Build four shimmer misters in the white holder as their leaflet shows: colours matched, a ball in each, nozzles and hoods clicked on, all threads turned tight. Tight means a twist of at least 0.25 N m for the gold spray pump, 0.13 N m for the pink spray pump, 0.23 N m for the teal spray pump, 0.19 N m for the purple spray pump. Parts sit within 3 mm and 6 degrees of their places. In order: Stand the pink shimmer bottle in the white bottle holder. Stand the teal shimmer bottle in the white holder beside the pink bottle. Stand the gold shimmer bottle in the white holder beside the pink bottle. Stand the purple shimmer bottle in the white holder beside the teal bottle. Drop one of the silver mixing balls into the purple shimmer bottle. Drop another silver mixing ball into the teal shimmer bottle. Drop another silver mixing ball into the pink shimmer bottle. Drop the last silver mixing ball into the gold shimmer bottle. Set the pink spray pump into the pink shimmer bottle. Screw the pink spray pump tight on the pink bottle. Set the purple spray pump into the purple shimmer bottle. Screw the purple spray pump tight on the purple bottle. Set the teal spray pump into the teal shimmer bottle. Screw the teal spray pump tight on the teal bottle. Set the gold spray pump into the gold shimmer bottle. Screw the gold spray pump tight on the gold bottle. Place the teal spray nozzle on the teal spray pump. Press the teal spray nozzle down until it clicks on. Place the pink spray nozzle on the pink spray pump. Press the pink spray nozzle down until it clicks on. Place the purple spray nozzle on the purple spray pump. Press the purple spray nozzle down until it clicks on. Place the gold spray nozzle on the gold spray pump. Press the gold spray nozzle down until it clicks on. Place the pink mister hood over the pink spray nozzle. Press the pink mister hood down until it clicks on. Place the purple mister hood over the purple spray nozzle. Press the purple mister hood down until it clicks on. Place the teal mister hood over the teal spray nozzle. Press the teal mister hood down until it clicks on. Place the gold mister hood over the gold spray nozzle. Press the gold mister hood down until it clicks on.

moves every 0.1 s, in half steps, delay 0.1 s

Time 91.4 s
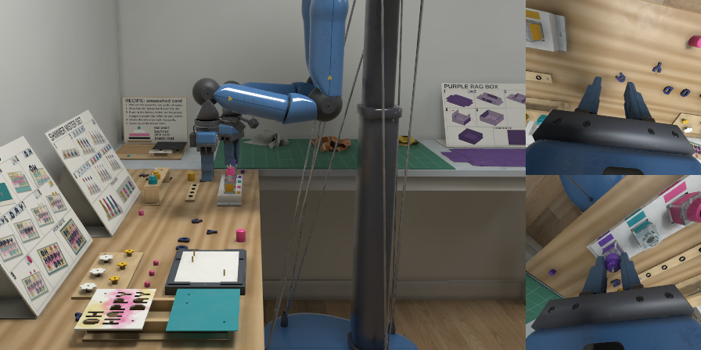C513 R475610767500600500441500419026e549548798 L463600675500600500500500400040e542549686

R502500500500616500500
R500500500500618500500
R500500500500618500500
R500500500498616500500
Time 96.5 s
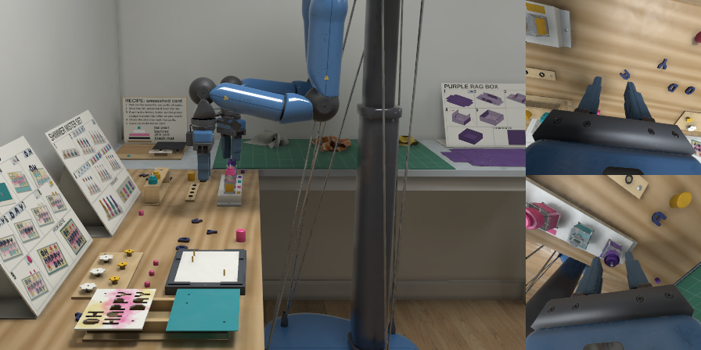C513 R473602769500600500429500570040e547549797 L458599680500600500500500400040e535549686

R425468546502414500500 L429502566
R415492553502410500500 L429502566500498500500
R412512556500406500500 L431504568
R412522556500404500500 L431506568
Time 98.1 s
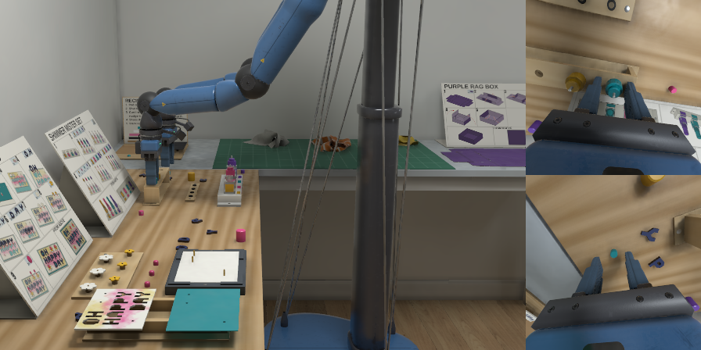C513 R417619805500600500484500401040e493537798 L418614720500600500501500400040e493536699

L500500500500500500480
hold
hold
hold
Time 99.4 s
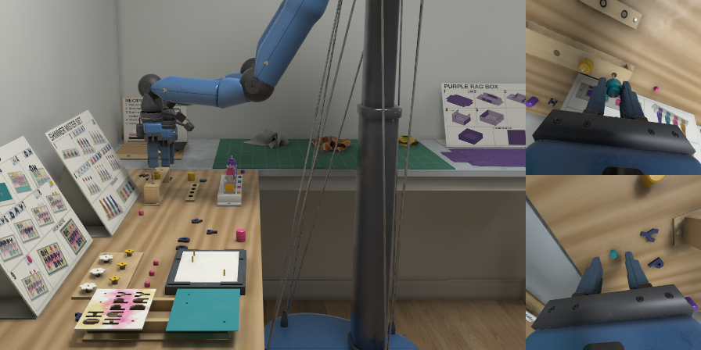C513 R417620805500600500484500401040e494537798 L420596721499600500533501406026e499539698

L577452542500430498500
L586468549500430498500
L590482551500430500500
L590492551500430500500
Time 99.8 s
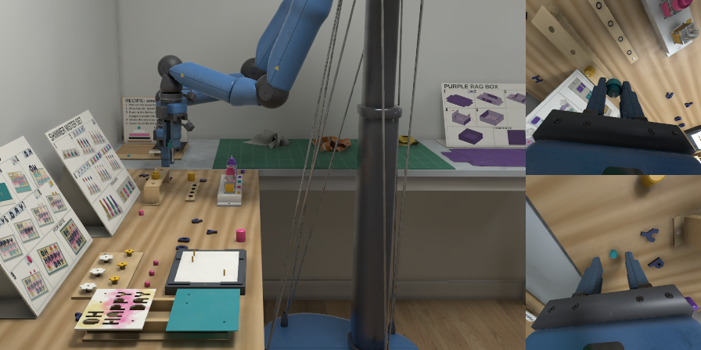C513 R417620805500600500484500401040e494537798 L437586730499600500577500436026e511544699

L590500551500430498500
L592506550500430498500
L590512551502430500500
L588518549502430500500
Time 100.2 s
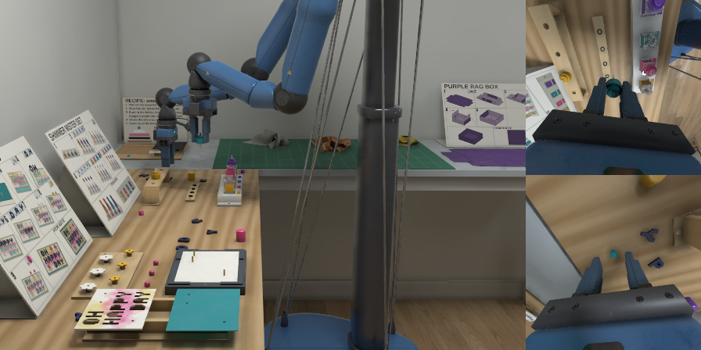C513 R417620805500600500484500401040e494537798 L458587741500600499599500484026e524547697

L581528545502434498500
L571538539500438498500
L545550525500444500500
L517560512502452500500
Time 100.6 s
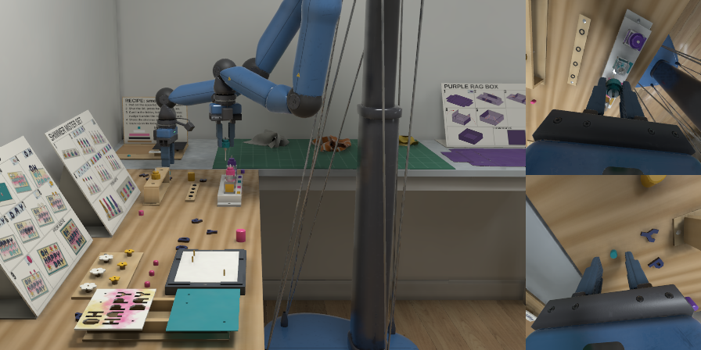C513 R418619805500600500484500401040e494537798 L474594750500600499595500532026e530548695

L504560502502466500500
L500550498500478500500
L500528500
L500508500
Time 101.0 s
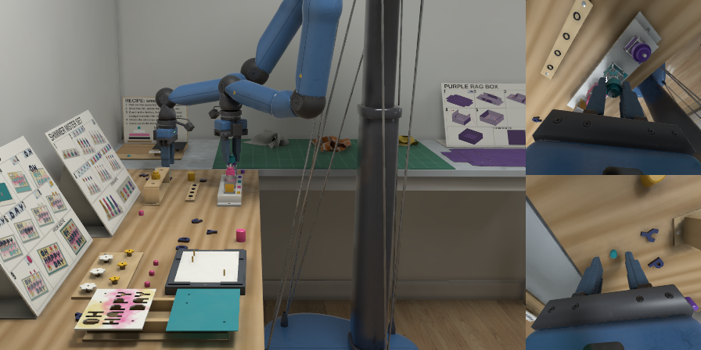C513 R417620805500600500484500401040e494537798 L475606751500600499584500553026e531548694

hold
hold
hold
L500500500
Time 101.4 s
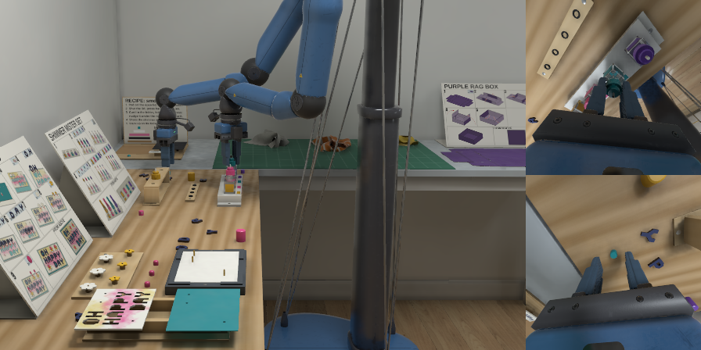C513 R418619805500600500484500401040e494537798 L475606751500600500585500553026e531548694

L500502502
L500506502
L500508500
L500508500
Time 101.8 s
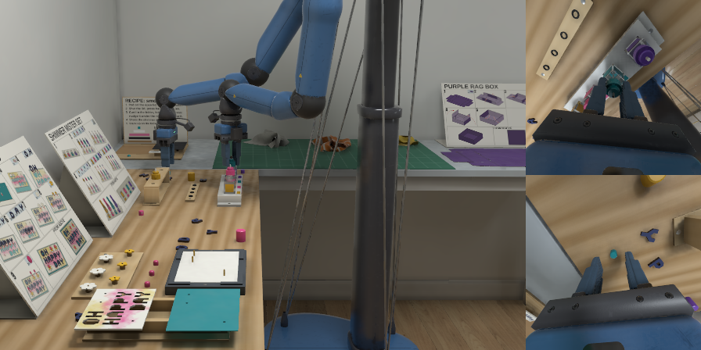C513 R417620805500600500484500401040e494537798 L475608751500600500585500553026e531548694

L500510500
hold
hold
L500502500502548500500
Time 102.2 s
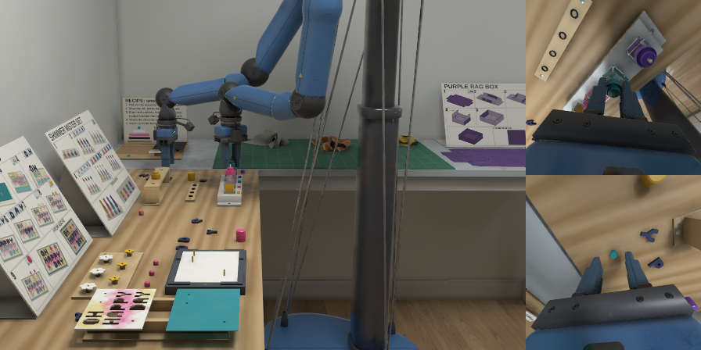C513 R418619805500600500484500401040e494537798 L475609751500600500585500553026e531548694

L500502500502598500500
L502502500500616500500
L502502500500618500500
L500502500500618500500
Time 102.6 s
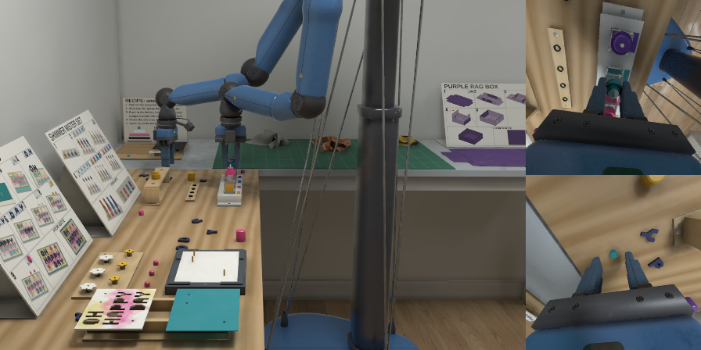C513 R417620805500600500484500401040e494537798 L475609751500600500597500475026e531549694

L500502500500616500500
L500502500500616500500
L502502500500618500500
L502502500500618500500
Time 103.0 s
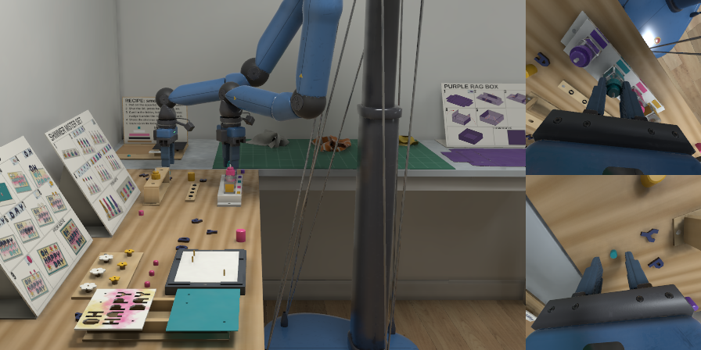C513 R418619805500600500484500401040e494537798 L475609751500600500541500409026e532549694

L500502500500618500500
L500502500500618500500
L502502500500618500500
L502502500498616500500
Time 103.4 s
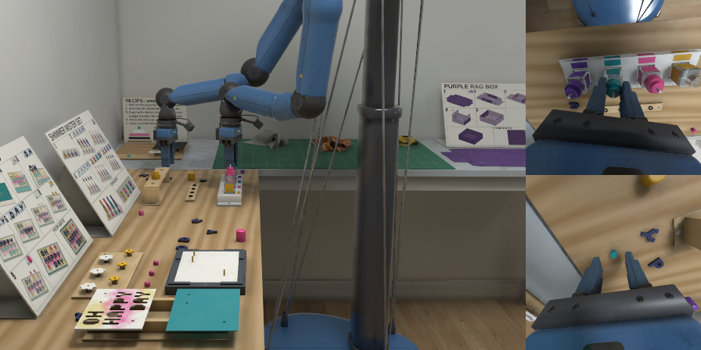C513 R418619805500600500484500401040e494537798 L475609751500600500454500411026e532549694

L500502500498616500500
L500502500500618500500
L500502500500618500500
L500502500500616500500
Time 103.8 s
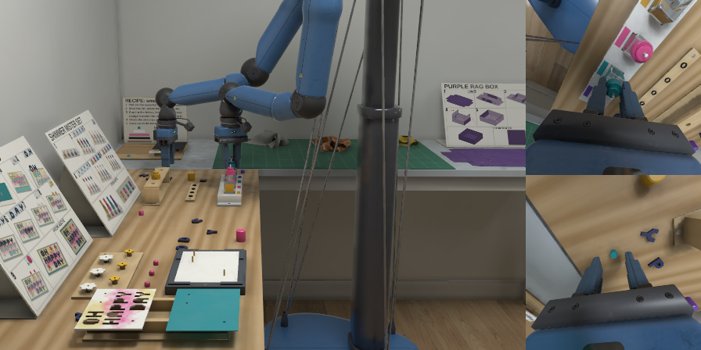C513 R418619805500600500484500401040e494537798 L475609751500600500402500480026e531548694

L500502500500616500500
L500502500500618500500
L500502500500618500500
L500502500500616500500
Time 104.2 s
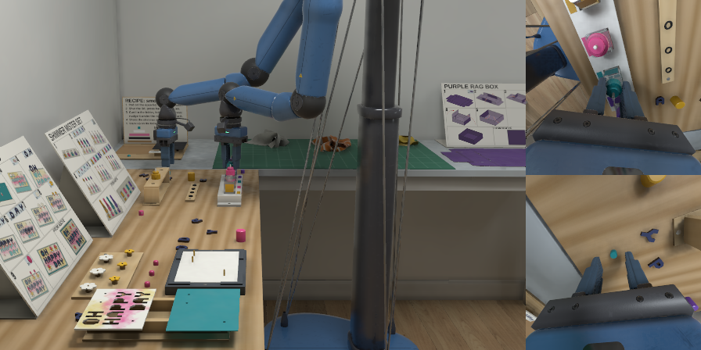C513 R418619805500600500484500401040e494537798 L475609751500600500417500556026e531548694

L500502500500616500500
L500502500500616500500
L500502500500616500500
L500502500500618500500
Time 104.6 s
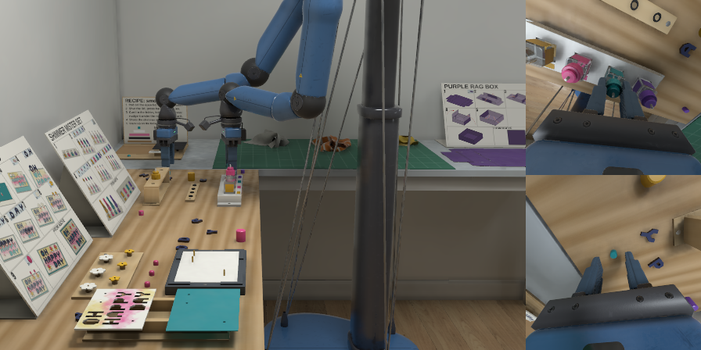C513 R418619805500600500484500401040e494537798 L476609751500600500502500600026e531548694

L500502500500610500500
L500502500500568500500
hold
L500500500500504500500
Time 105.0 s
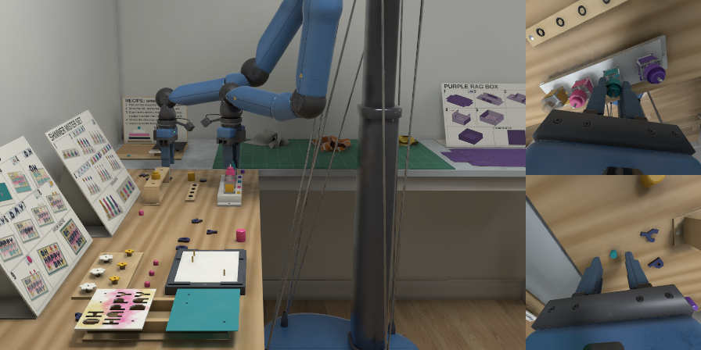C513 R418619805500600500484500401040e494537798 L475609751500600500552500585026e531548694

hold
hold
L500500500500498500510
L500500500500498500508
hold
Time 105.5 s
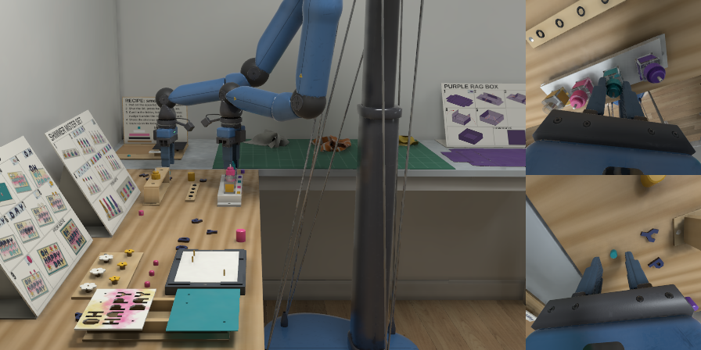C513 R417619805500600500484500401040e494537798 L476609751500600500552500585026e531549694

hold
L500500500500492500500
L500500500500450500500
L500500500500406500500
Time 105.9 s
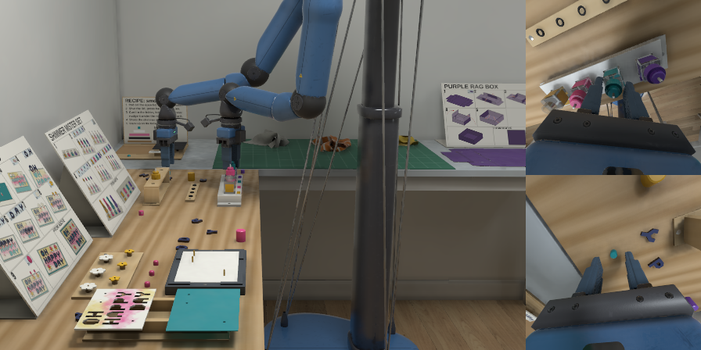C513 R417620805500600500484500401040e494537798 L475610751500600500545500589036e531549694

L500500500500388500500
L500500500500384500500
L500498500500384500500
L500498500500384500500
